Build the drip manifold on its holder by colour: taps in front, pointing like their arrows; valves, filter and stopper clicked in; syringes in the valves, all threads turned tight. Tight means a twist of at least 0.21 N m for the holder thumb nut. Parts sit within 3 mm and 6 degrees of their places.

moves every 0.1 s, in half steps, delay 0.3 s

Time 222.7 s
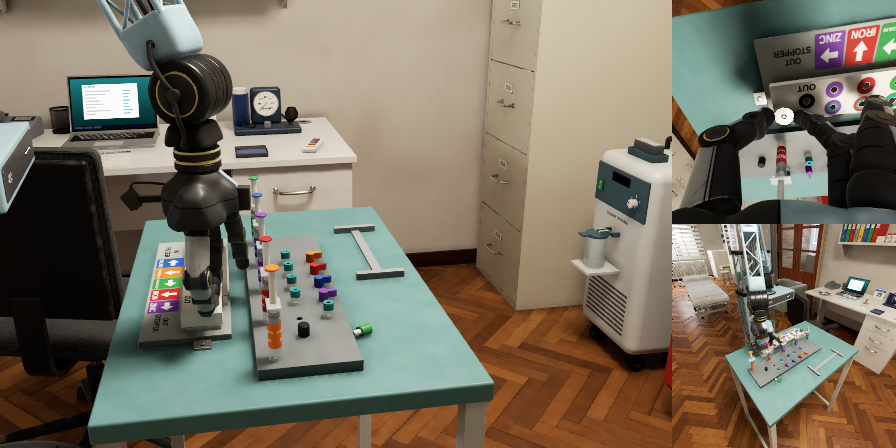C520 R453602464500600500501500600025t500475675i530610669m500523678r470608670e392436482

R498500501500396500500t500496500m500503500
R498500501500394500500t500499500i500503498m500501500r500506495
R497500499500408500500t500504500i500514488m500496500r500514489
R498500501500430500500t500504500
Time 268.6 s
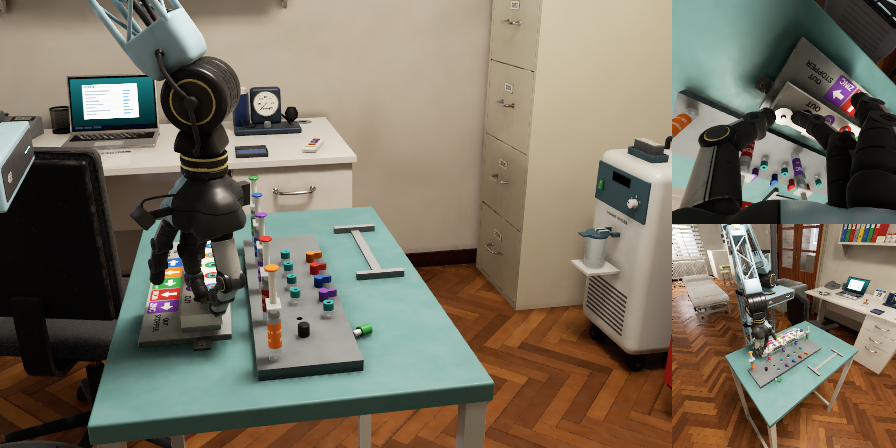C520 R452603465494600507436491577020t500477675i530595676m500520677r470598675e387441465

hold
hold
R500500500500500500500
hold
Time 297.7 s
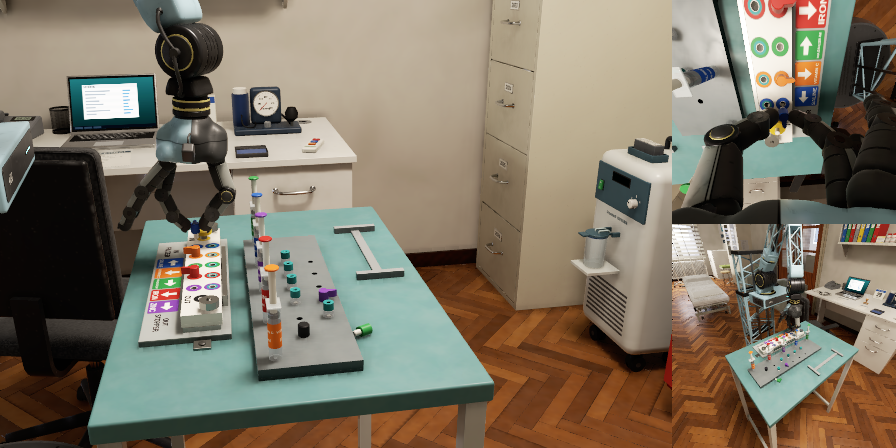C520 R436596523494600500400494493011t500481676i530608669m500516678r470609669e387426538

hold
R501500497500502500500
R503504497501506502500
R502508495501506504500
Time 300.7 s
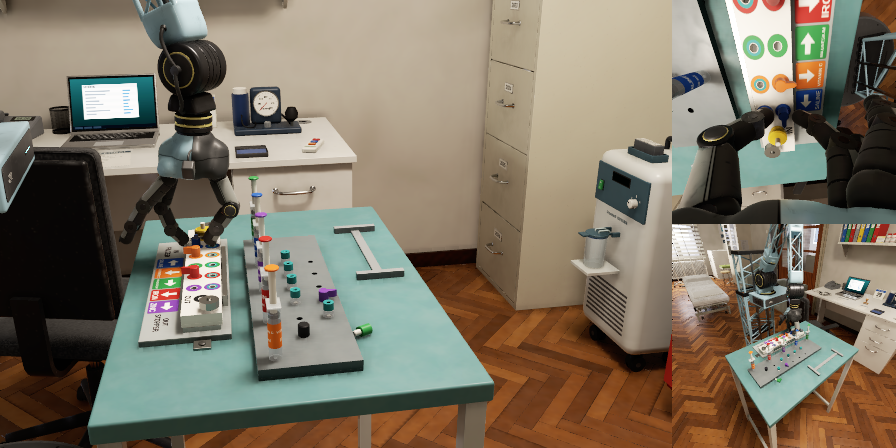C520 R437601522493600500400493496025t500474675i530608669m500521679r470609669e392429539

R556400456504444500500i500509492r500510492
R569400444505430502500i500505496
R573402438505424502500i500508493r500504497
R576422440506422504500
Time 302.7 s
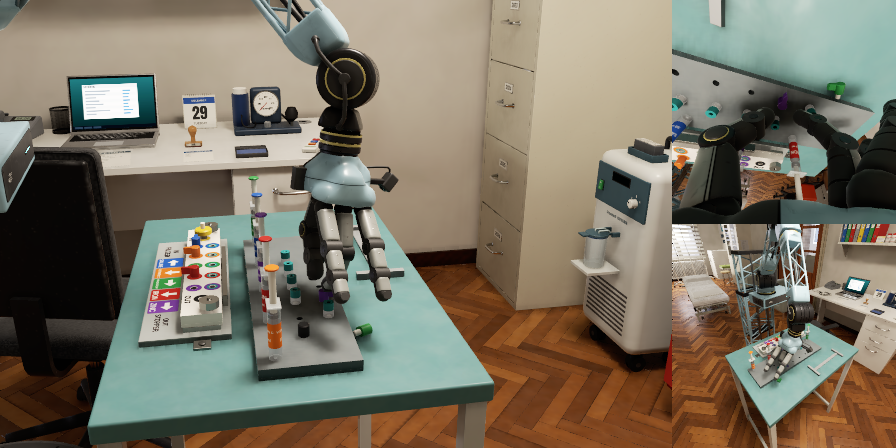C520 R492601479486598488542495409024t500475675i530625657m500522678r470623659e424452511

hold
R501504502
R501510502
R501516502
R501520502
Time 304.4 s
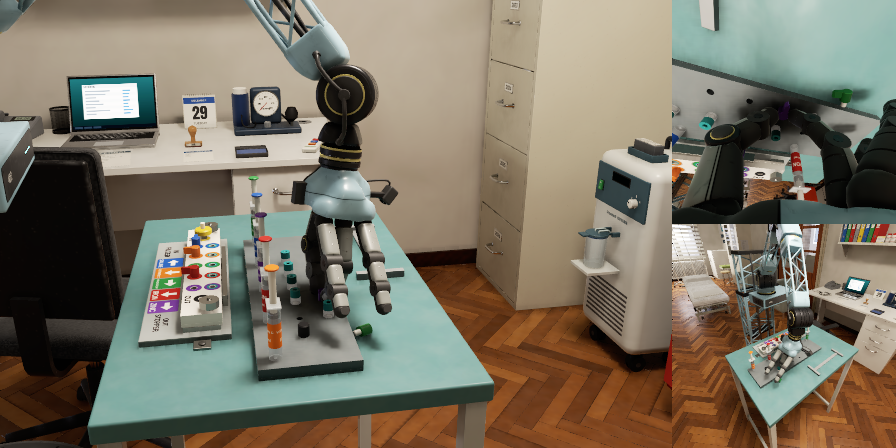C520 R492607480486598488542495409011t500481677i530625657m500515679r470622660e426454511

R494448500500502500500i500492506r500496503
R488420502500510500500i500492506m500493498r500497502
R470400500500530500500r500496503
R446398499500550500500
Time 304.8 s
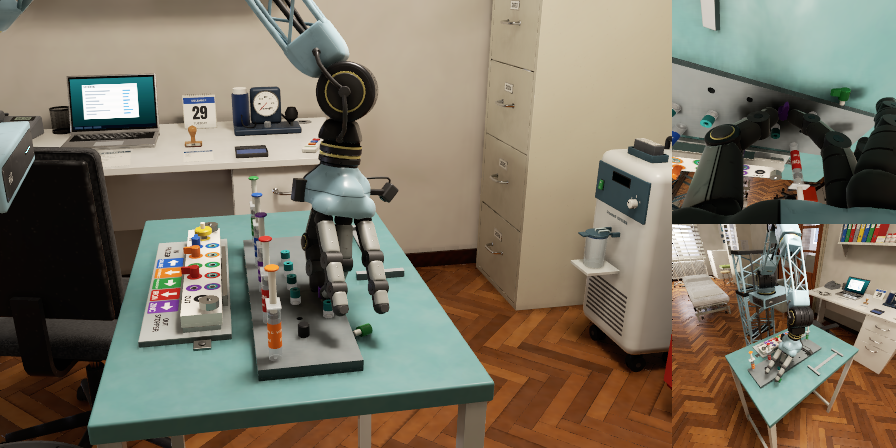C520 R492605479486598488542495409010t500481676i530618662m500514678r470618663e425453510

R429402499501566502500r500496502
R419414500503576501500
R415442500503580501500m500492497r500498501
R415472500501580502500i500499500r500498501
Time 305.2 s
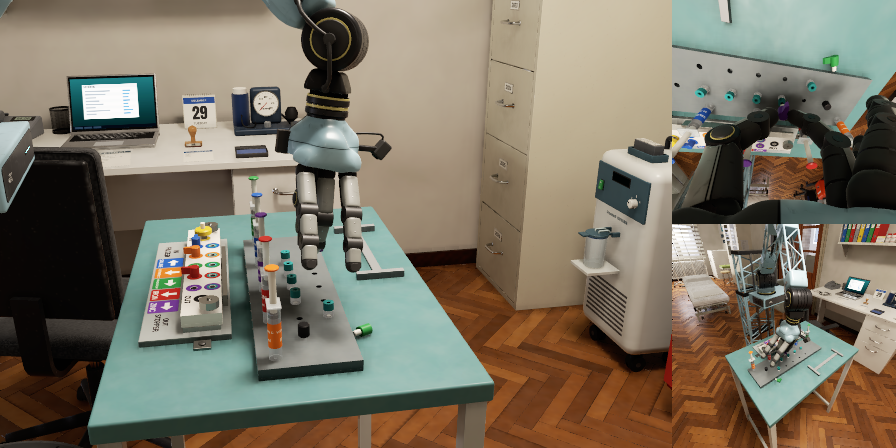C520 R483583480484598492516494402010t500481676i530610668m500514679r470613666e409439514

R416504499501578504500i500498501r500498502
R416530499501578504500r500498502
R416560497501578502500e489494489
R419580500501576502500
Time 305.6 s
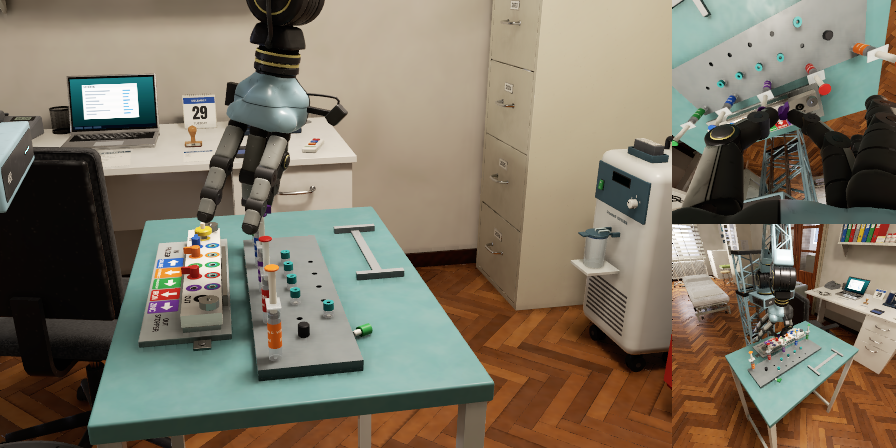C520 R468573480483598501466495406010t500481676i530610668m500514679r470611667e399432516

R432586500501562502500
R451578501500546500500
R472554500500524500500
R489528500500508500500
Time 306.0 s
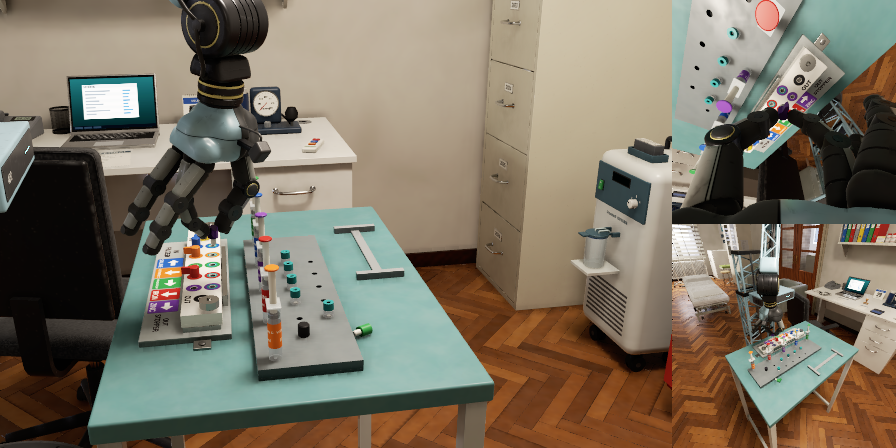C520 R450584480485598511421495439010t500481676i530608669m500514679r470609669e396430514

R498510501
hold
Ri500501499r500501499
hold
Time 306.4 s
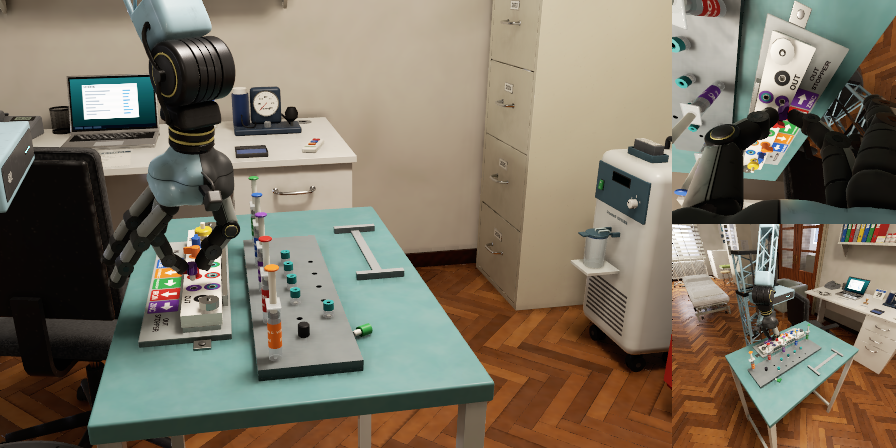C520 R443596480488598514409495458010t500481676i530608669m500514679r470609669e401433512

hold
R500502500497498499500
R500506500497496497500
R501508502497496497500
R500510500497498499500
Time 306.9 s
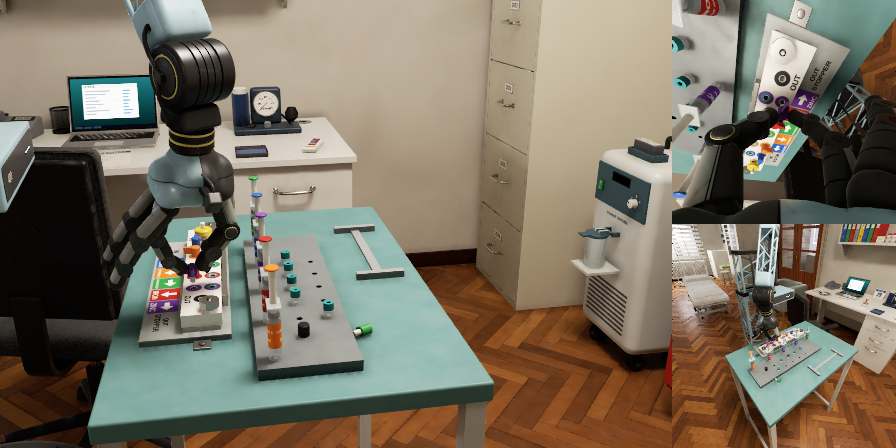C520 R443597480488598514410495457010t500481676i530609668m500514679r470610668e401433512

R501510502
R499510503
R498510505
R499510503
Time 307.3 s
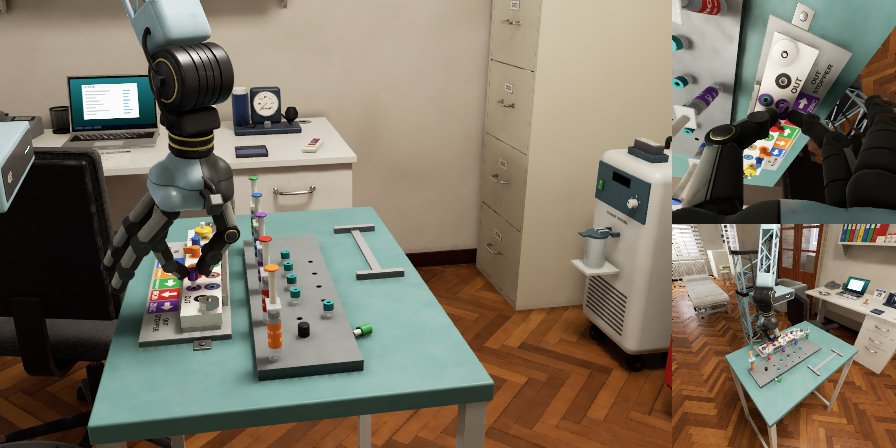C520 R443599481489599512410495456010t500481676i530609668m500514679r470610668e402434512

R500508500
R499508498
R500508500
R500506500
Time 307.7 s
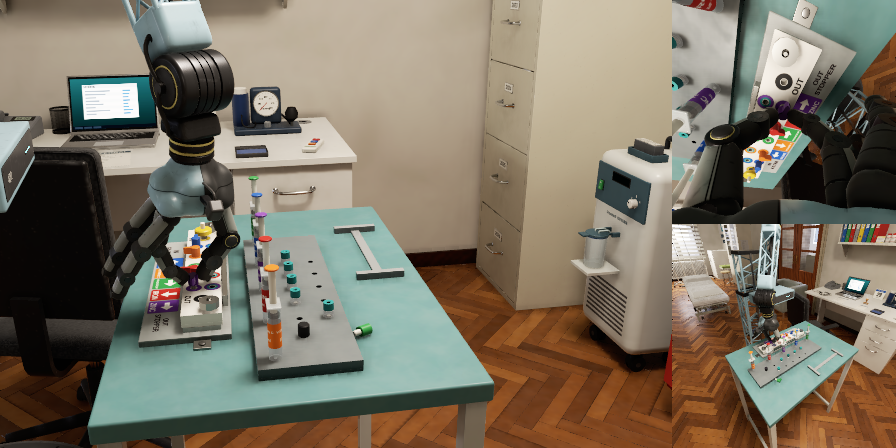C520 R443601481489599512410495456010t500481676i530609668m500514679r470610668e403435512

hold
R500500500
hold
hold
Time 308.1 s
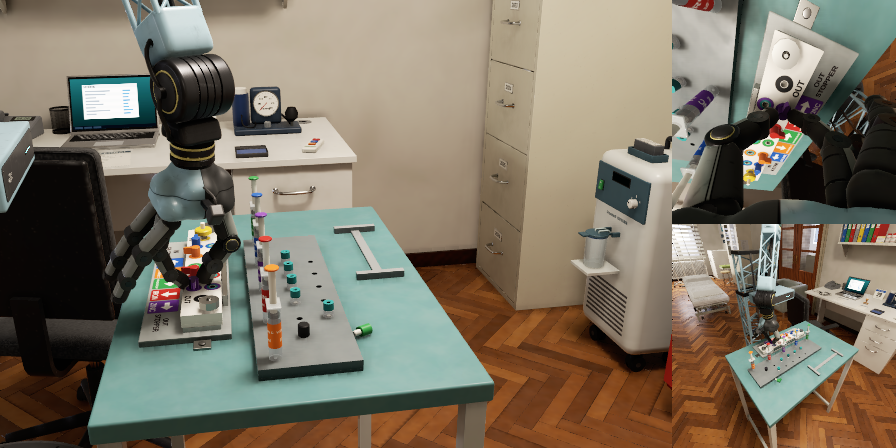C520 R443602481489599512410495456010t500481676i530609668m500514679r470610668e404435512

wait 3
Rt500503499i500501500m500494498
Rt500501500m500498500
Rt500499500i500499500m500501500
Ri500499500
Rt500499500
Rt500499500m500501500
Rt500496500m500503500
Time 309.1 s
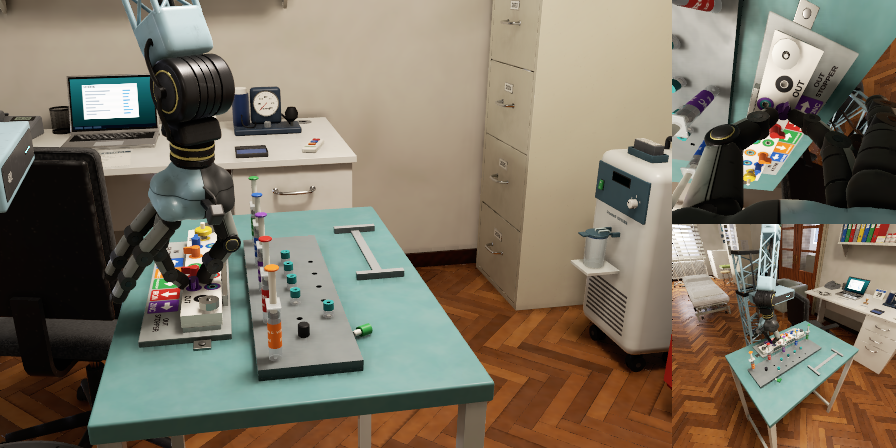C520 R443602481489599512410495456012t500480676i530610668m500515679r470610668e404435512

Rt500492499i500505497m500508499r500505497
Rt500492499i500509494m500506499r500510493
Rt500496499i500510493r500511492
R500498500t500499500i500509493r500509493
R500490500t500497501i500507494m500504500r500506495
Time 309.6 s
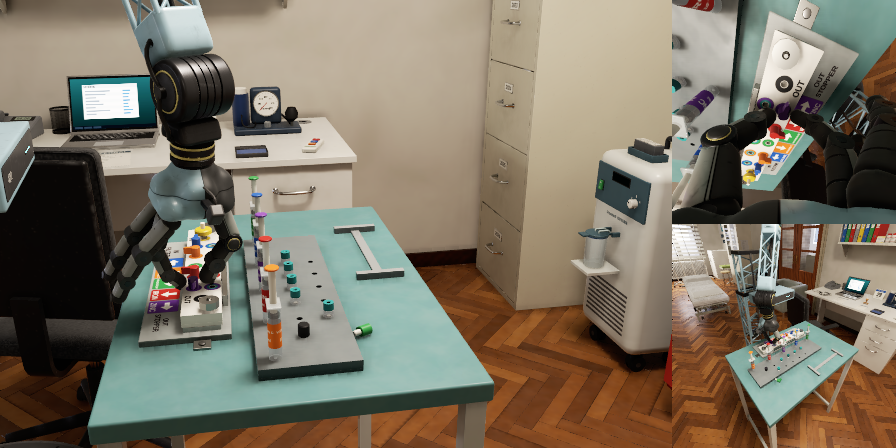C520 R443602481489599512410495456022t500475676i530612667m500520679r470613667e404435512

R502476499500498500500t500494501i500505496m500507500
R511446496499490498500t500495500r500502498
R527416492499478498500t500497500
R548398486497462499500r500501499
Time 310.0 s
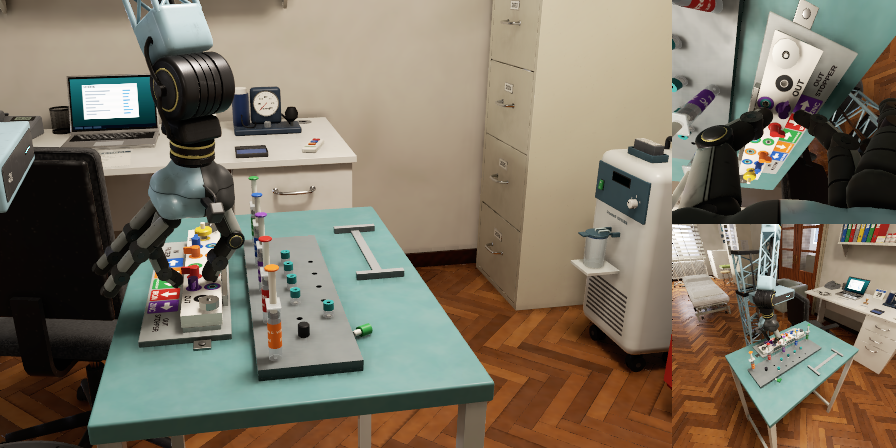C520 R443600481489599512411495455032t500471676i530623658m500526678r470623658e402434512

R563398481497450497500r500503497
R573412479497444497500
R573432477497442497500
R575460478498440494500
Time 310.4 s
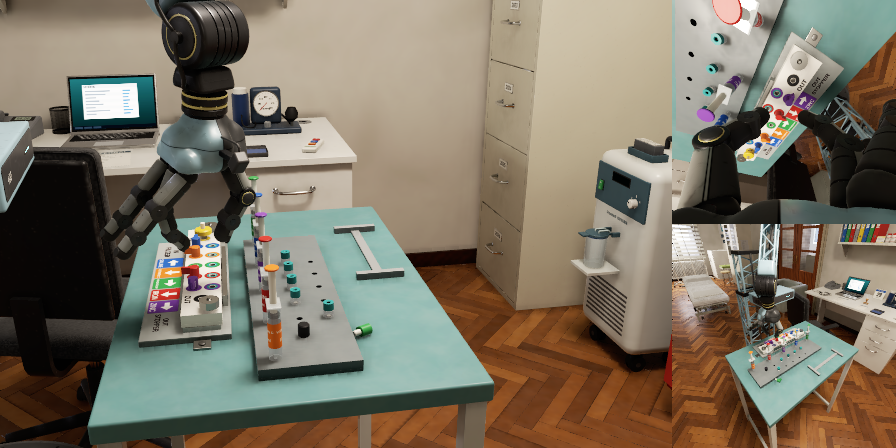C520 R451583479489599508421496438038t500468676i530624657m500530678r470622659e395429515

R575484478500440494500
R574498476500442494500
R574504476500442494500
R573514477500442494500
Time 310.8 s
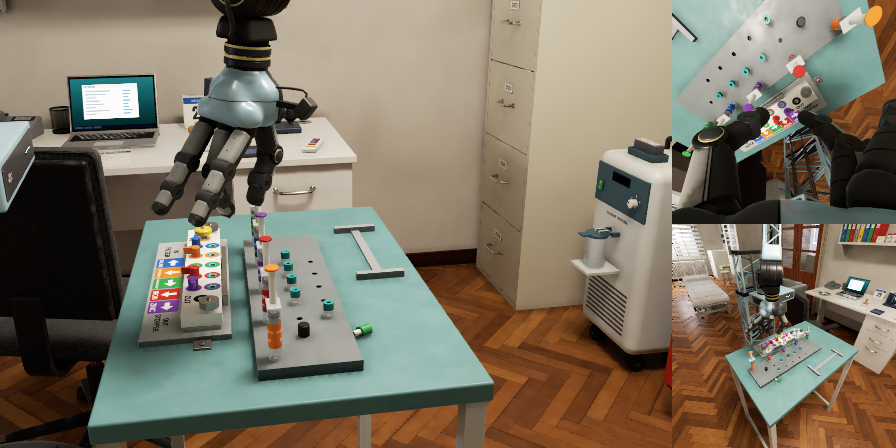C520 R466570474490599502454497411038t500468676i530624657m500530678r470623659e393428515

R573528477500442494500
R574558476502442493500e553544454
R574584476504442492500e563556445
R574602474504444494500e569568440
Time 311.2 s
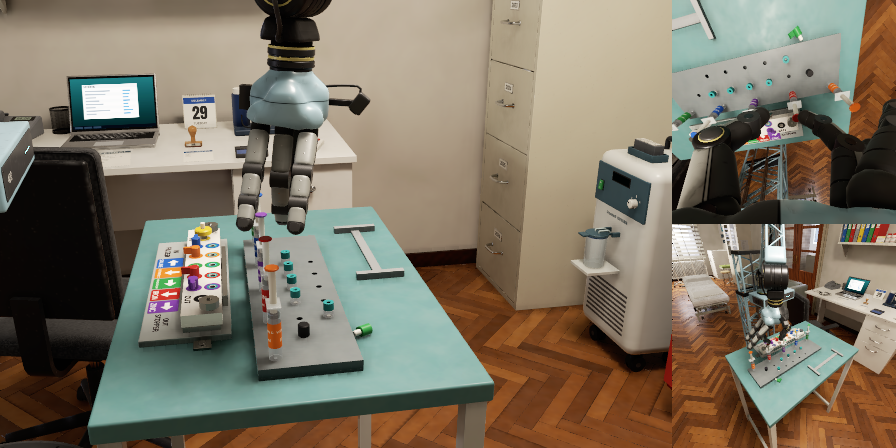C520 R482572469493600498496498400038t500468676i530624657m500530678r470623659e401434511

R570606476502446495500
R559600480502454495500
R544586486502466495500
R525558493502480495500
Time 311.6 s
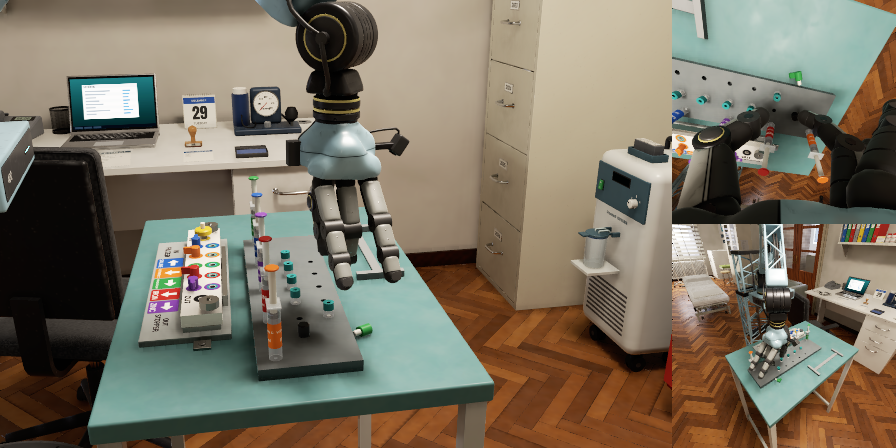C520 R500592463497600499542500409038t500468676i530624657m500530678r470623659e419450497

R508532499
R500510500
hold
hold
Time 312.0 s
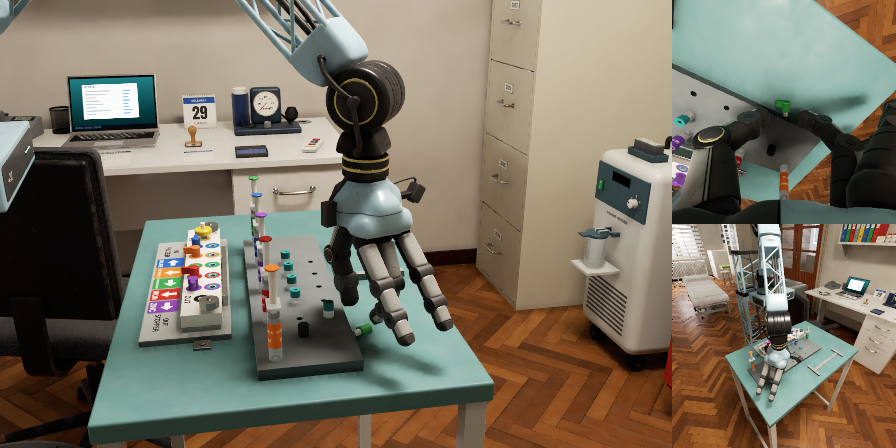C520 R506605461499600500557501418038t500468676i530624657m500530678r470623659e425459491

hold
hold
R500502500t500504500m500496500r500502498
R502506499t500503499m500496499
R504510499497502499500t500504499i500494505m500494498r500499501
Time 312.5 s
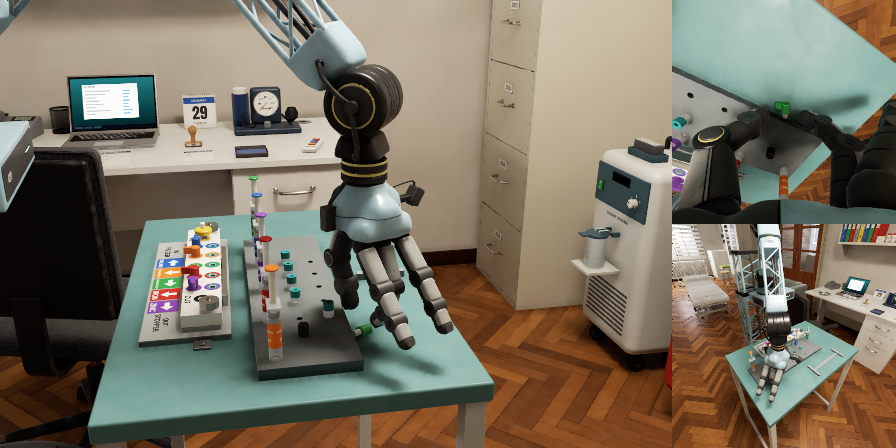C520 R506606461500600500557500418038t500468676i530624657m500530678r470623659e425459491

R503512501t500502500i500501500m500498500r500503497
R501512502t500502500i500501500m500498500r500503497
R502510499t500502500i500496503m500497500r500499500
R502510499t500500501i500501499m500500501r500503497
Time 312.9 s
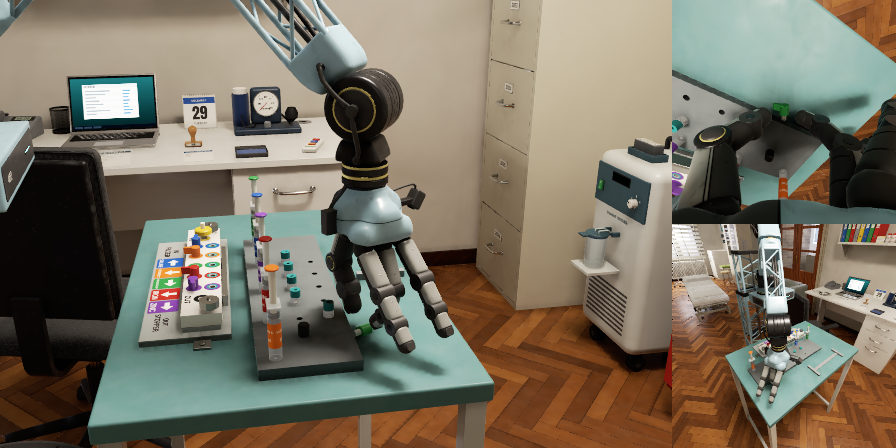C520 R506607461500600499556499417031t500471675i530622659m500525677r470621660e426460491

R501510502i500502498r500505496
R499510503t500500501i500503497r500509492
R500510500i500505496m500501500r500505496
R500500500t500500499i500505496
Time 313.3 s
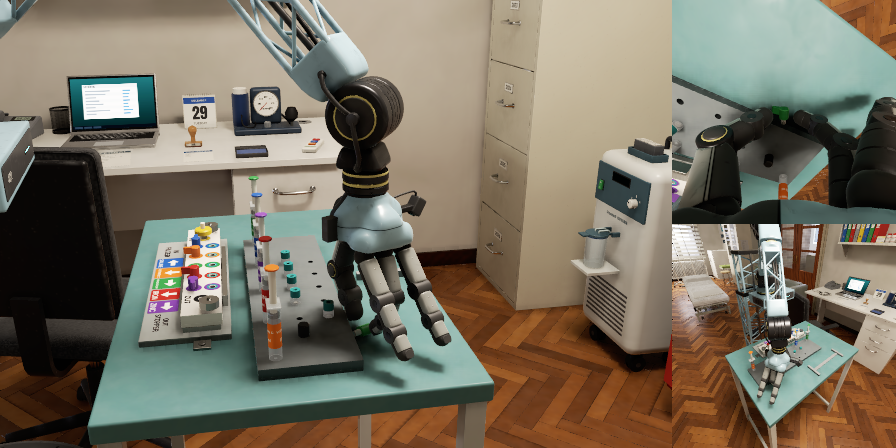C520 R507610461500600499556499417029t500472676i530620661m500524678r470620661e427461491

Ri500505496
Ri500503497r500501499
hold
Rt500500501i500502498
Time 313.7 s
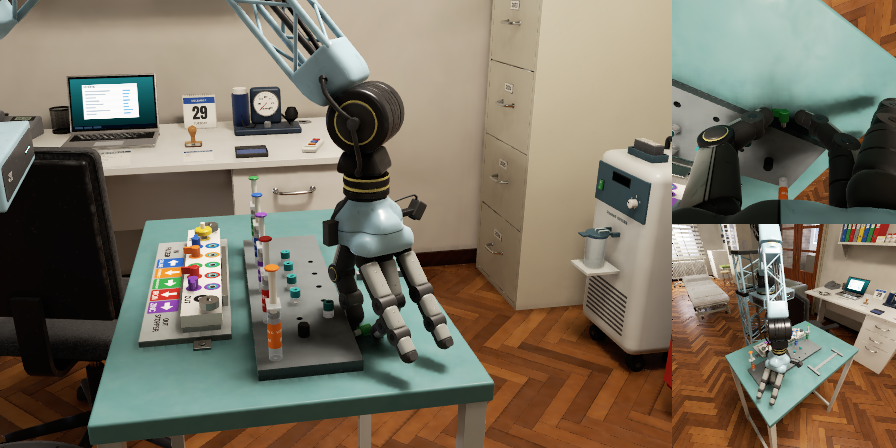C520 R507610461500600499556499417029t500473676i530623659m500525678r470624658e428462491

hold
Rt500499501i500503497m500499500
R498500501503500501500t500502500m500497500r500501498
Rt500503499i500501499m500495498r500500499
R500502500t500504499i500499501m500494498r500497502
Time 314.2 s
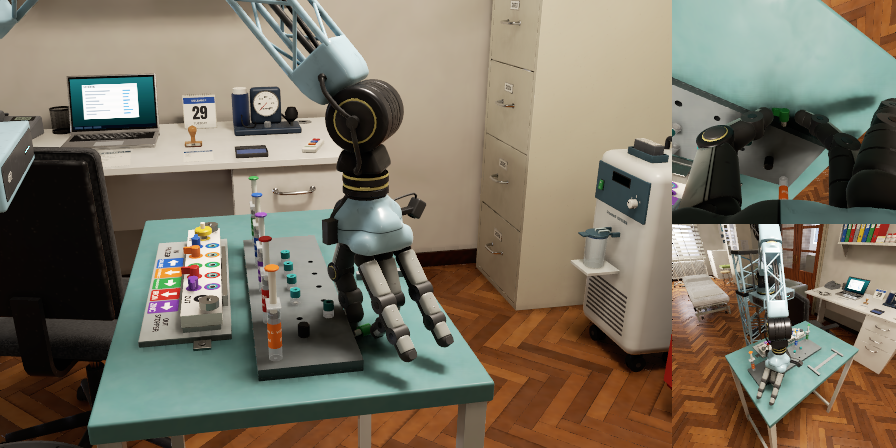C520 R507610461500600499556499417029t500473676i530623659m500525678r470623658e428462491

R502504499t500504499i500497502r500497502
R500506500i500496503r500499501
R499506498t500499501i500505495m500503502r500511490
R500504500i500507494r500512490
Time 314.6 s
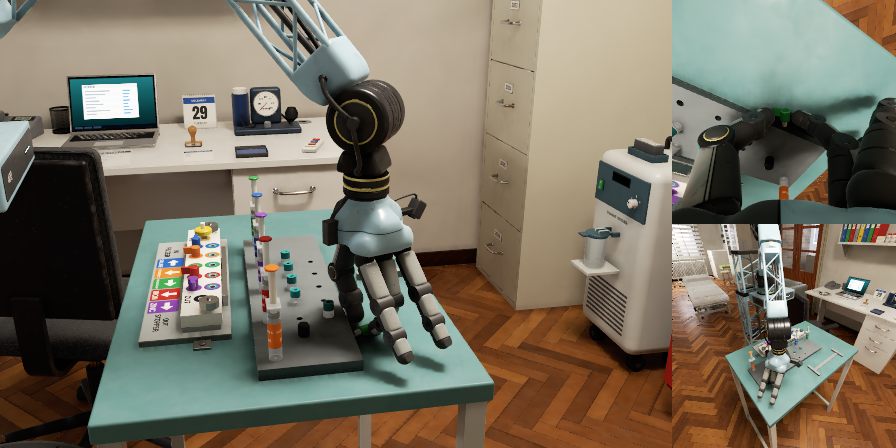C520 R507610461500600500556500417021t500476675i530620661m500520677r470617664e428462491

R500504500m500503501r500509492
hold
R500500500r500502498
Rt500499500r500502498
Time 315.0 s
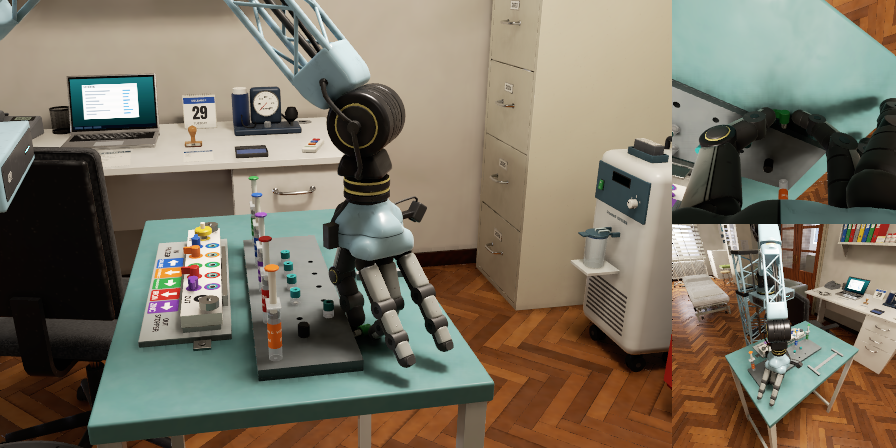C520 R507611461500600500556500417022t500476676i530624657m500522678r470623659e428463490

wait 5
R498498501t500501500m500499500r500502498
Rt500505500m500495500
hold
Rt500505500m500495500
Rt500505500m500495500
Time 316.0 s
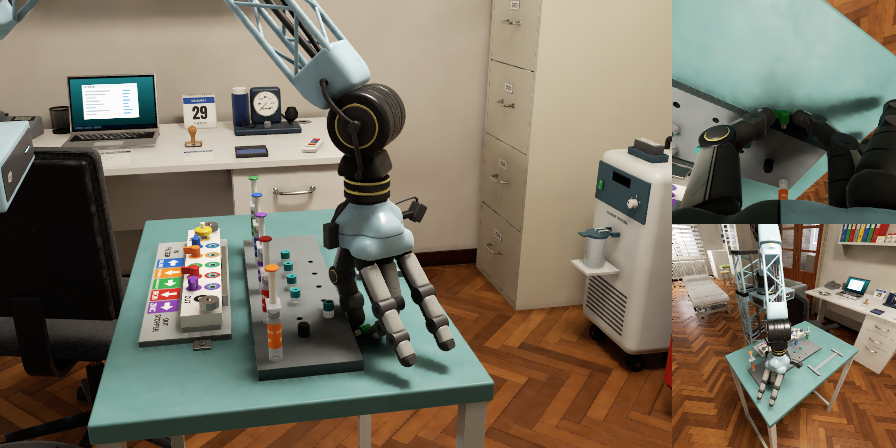C520 R507611461500600500556500417023t500476676i530625657m500522678r470623659e428463490

Rt500501499i500499501m500498499r500502498
Ri500497503r500501499
R503502503i500495504
R506502504t500501500i500497503m500498499r500501499
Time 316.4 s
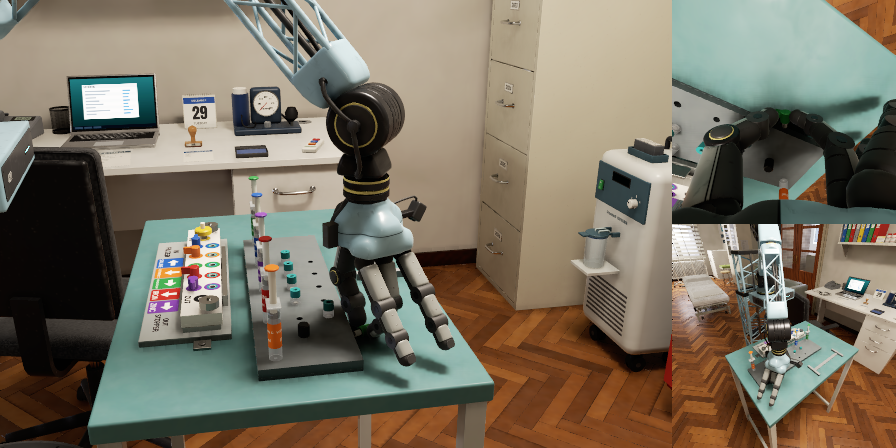C520 R507611461500600500556500417014t500481676i530625657m500518679r470622660e428463490

R509500507r500501499
R511500507i500498502r500501499
R514500510i500499501
R515500511
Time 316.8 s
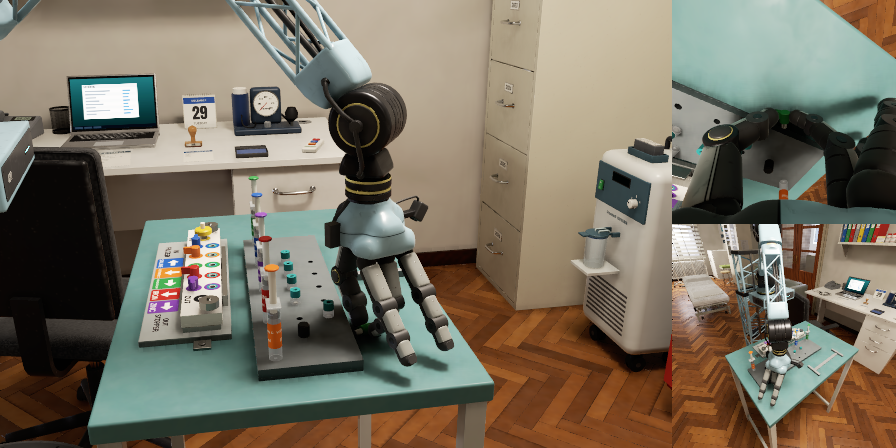C520 R508611462500600500556500417013t500481675i530621660m500517677r470620662e429463491

R510500509i500501499r500502498
hold
hold
R504502500500494500500
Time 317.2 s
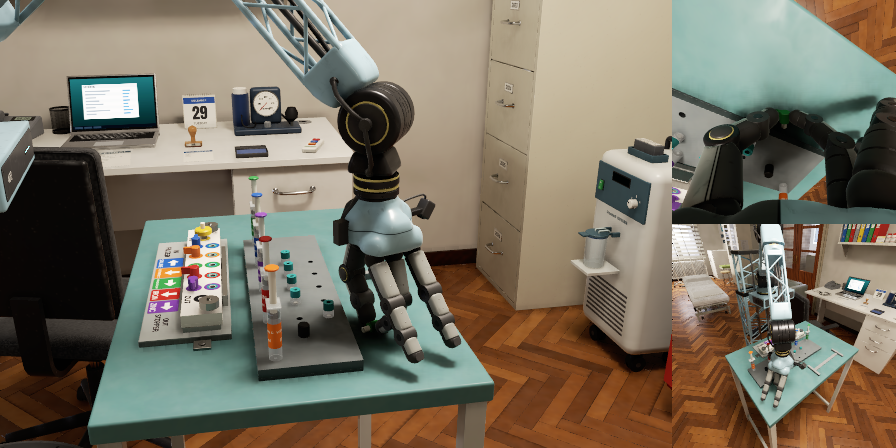C520 R510611464500600500556500417013t500481675i530620661m500517677r470618663e430464492

R508502504500484500500
R510502503500474500500
R508502504497468499500
R508502504499464498500
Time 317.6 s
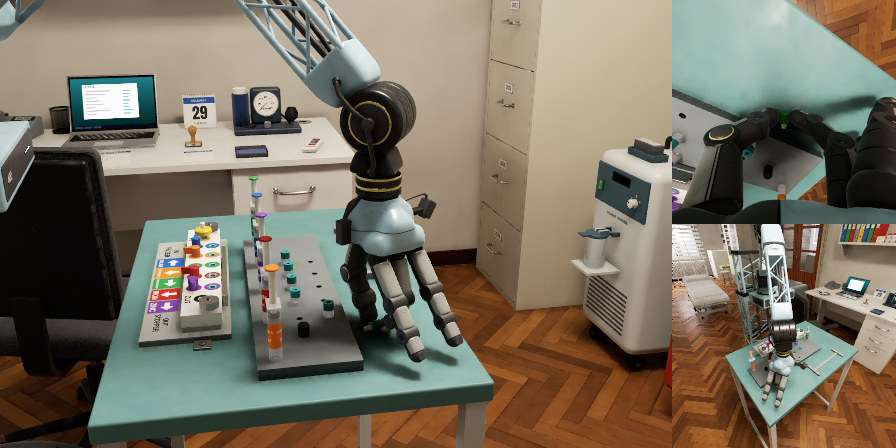C520 R511611464500600500559500419013t500481675i530619662m500517677r470616664e430464492

R508502504500462500500
R508502499500464500500
R508502499500464500500
R506502500500464500500
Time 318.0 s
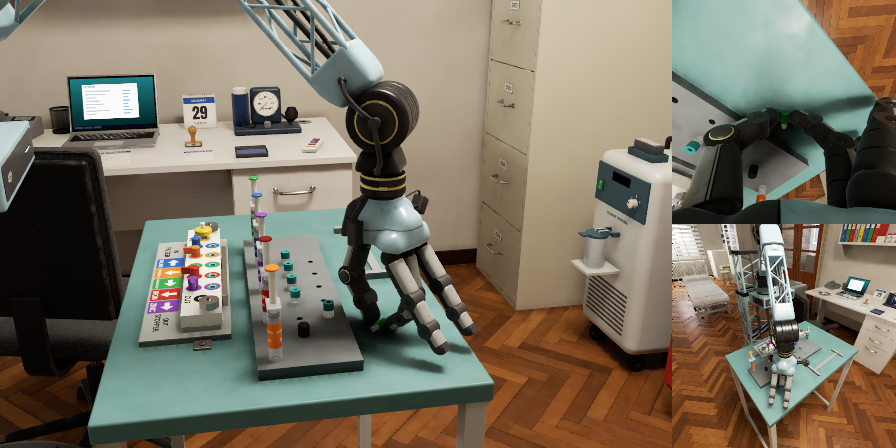C520 R513611465500600500579500438013t500481675i530618662m500517677r470616664e430466489

R507502497500464500500
R507502497500464500500
R507502497499462498500
R507502495499462498500
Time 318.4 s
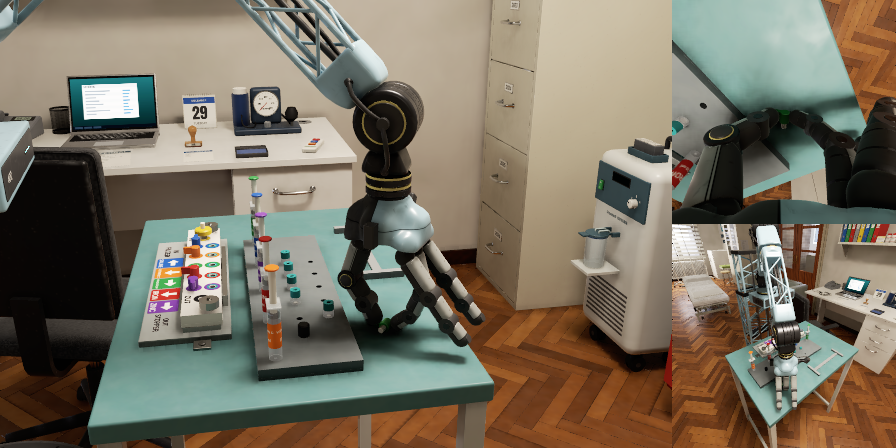C520 R514611465500600500591500458013t500481675i530618662m500517677r470616664e430466487

R508502493500464500500
R507502491500464500500
R507502491500464500500
R507500491500464500500
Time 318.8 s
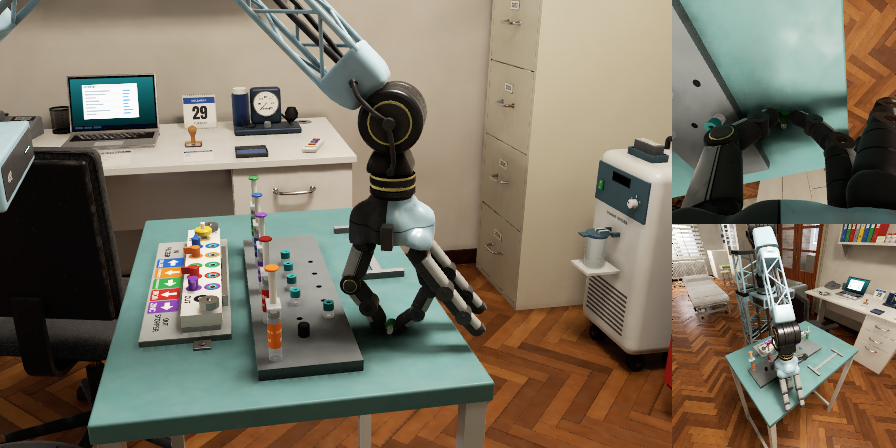C520 R516611464500600500599500488013t500481675i530618662m500517677r470616664e429468482

R507502491500464500500
R507502489499464498500
R506500487499464498500e494510472
R508502486500464500500
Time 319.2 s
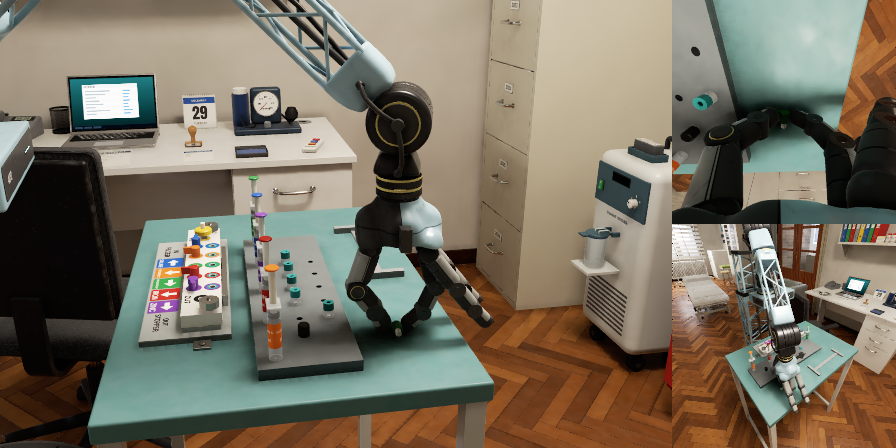C520 R517611463500600500599500511013t500481675i530618662m500517677r470616664e429470479

R510502486500464500500
R508502486500464500500
R507500485500464500500
R508500482499464498500
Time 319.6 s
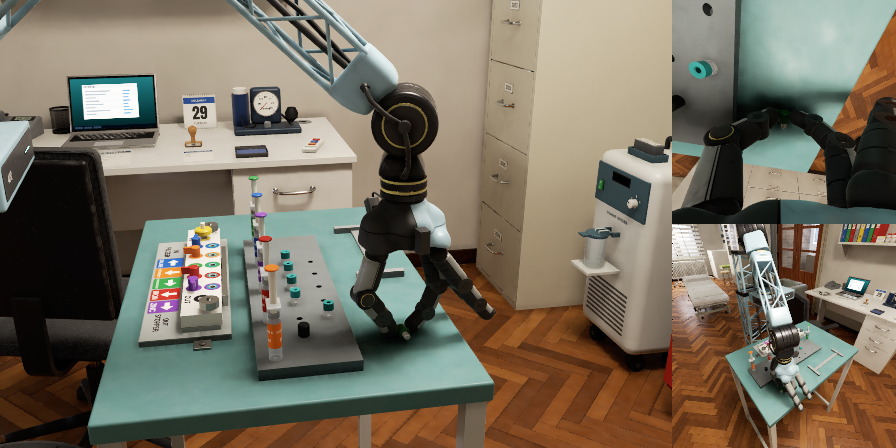C520 R519611460500600500592500540013t500481675i530618662m500517677r470616664e428473473

R508502482499464498500
R507502485500464500500
R506502483500464500500
R507500480500464500500
